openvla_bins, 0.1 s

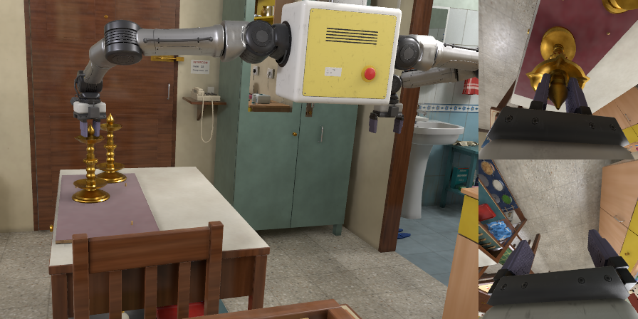R 557 -114 1778, -6 97 23, 97 0 26, 94. L -509 -92 1592, -7 97 24, 80 -9 59, 29. Base. Camera 560, 6 -97 -23

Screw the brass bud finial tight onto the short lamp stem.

128 128 128 128 128 128 255 128 128 128 128 128 128 115 128 128 128
